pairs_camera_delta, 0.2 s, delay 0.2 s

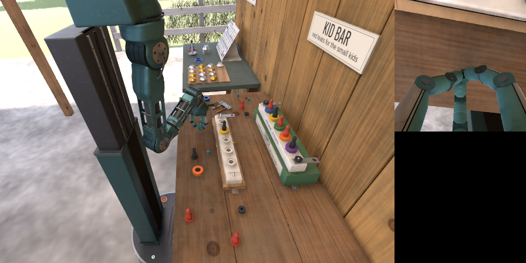R 16 -31 1127, 5 77 64, -31 62 -72, 5, tips 0 -5 152, 14 8 152, -10 6 152. Base. Camera 747, -5 -77 -64

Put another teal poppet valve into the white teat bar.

position x=+25 y=-15 z=-69 rotation rx=-0.1 ry=+1.5 rz=+1.4 grip=-5 thumb thumb_x=+0 thumb_y=+9 thumb_z=-6 index index_x=-13 index_y=-7 index_z=-7 middle middle_x=+12 middle_y=-8 middle_z=-8 | base forward=+0 left=+0 turn_left=+0.0
